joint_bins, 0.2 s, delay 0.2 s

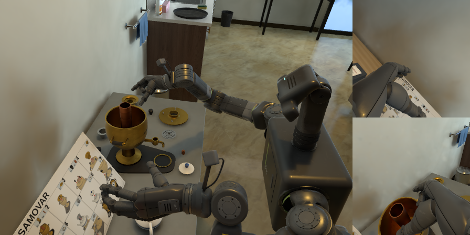R joints 72 44 -32 110 31 -98 106, 615 -280 341, 64 38 -67, 51 -86 0, 70, tips 15 -12 123, 15 104 124, 6 43 75, -10 40 66, -21 39 60. L joints 66 46 -8 135 41 -97 117, 491 242 465, 73 -64 -24, -66 -75 -1, 96, tips 15 12 123, 21 -106 124, 4 -106 125, -13 -107 122, -28 -104 102. Torso joints 197. Base. Camera 362 611 921, 8 -80 -60, -99 -14 6

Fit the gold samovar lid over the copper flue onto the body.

113 148 145 141 142 132 125 145 128 133 129 128 123 129 128 128 128 128 128 128 128 128 128 128 128 128 128 128 128 128 255 128 128 128 128 128 128 128 128 128 128 128 128 128 128 128 128 128 128 128
